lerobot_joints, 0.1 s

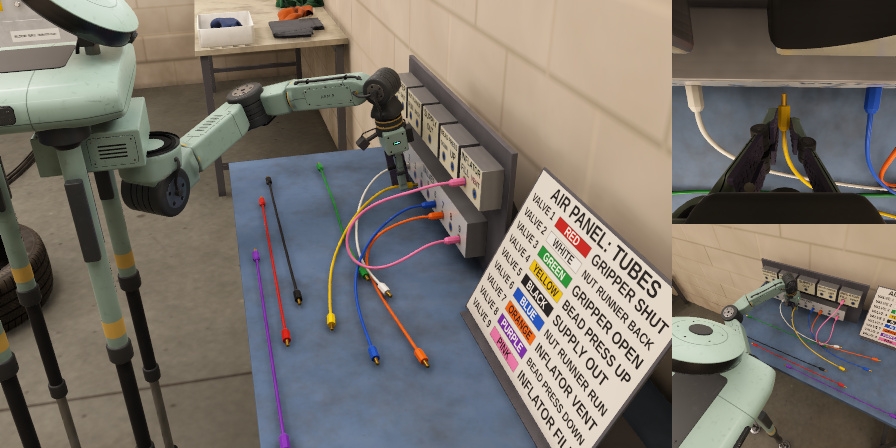R joints -55 100 77 93 -94 -94 -39, 793 70 74, 19 0 -98, 0 -100 0, 14. Torso joints 593. Base. Camera 385 -1384 800, 14 86 -49, 98 -19 -4
{"j1.pos": -55.1, "j2.pos": 100.1, "j3.pos": 76.9, "j4.pos": 92.8, "j5.pos": -94.0, "j6.pos": -93.8, "j7.pos": -39.2, "grip.pos": 11, "t1.pos": 592.5, "forward.pos": 0.0, "left.pos": 0.0, "turn_left.pos": 0.0}

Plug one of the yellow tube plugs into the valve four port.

{"j1.pos": -54.4, "j2.pos": 100.0, "j3.pos": 77.0, "j4.pos": 91.7, "j5.pos": -93.8, "j6.pos": -93.8, "j7.pos": -38.7, "grip.pos": 0, "t1.pos": 592.6, "forward.pos": 0.3, "left.pos": 0.0, "turn_left.pos": 0.0}
